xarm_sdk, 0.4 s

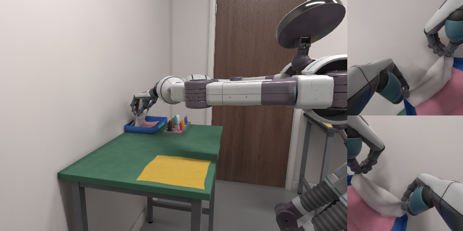R 1010 -419 126, 39 1 -92, 91 17 38, 0, tips 22 53 153, 30 73 153, 6 66 156. L 1008 -229 125, 39 0 -92, -91 17 -38, 0, tips 21 -45 153, 28 -63 155, 6 -58 153. Base. Camera 428 1098 413, 24 -95 -21, -97 -25 0
right.set_servo_cartesian([1010.3, -419.0, 126.4, 157.5, 3.2, 99.3])
right.set_gripper_position(0)
right.move_thumb(22.5, 53.2, 152.9)
right.move_index(29.9, 72.7, 153.1)
right.move_middle(5.7, 66.1, 155.8)
left.set_servo_cartesian([1008.3, -229.2, 124.9, -157.5, 3.7, -99.0])
left.set_gripper_position(0)
left.move_thumb(20.8, -45.3, 153.0)
left.move_index(27.6, -62.8, 154.5)
left.move_middle(6.1, -57.9, 152.8)
base.move(0.0, 0.0, 0.0)

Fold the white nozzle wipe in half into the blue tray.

right.set_servo_cartesian([993.5, -419.1, 111.2, 162.5, 2.3, 99.5])
right.move_thumb(23.9, 75.0, 143.6)
right.move_index(29.5, 64.1, 150.1)
right.move_middle(6.6, 54.9, 150.5)
left.set_servo_cartesian([991.9, -229.0, 109.7, -162.6, 3.0, -99.4])
left.move_thumb(23.8, -69.3, 144.0)
left.move_index(28.4, -47.3, 147.6)
left.move_middle(6.6, -52.5, 150.0)
base.move(0.1, 0.0, 0.0)
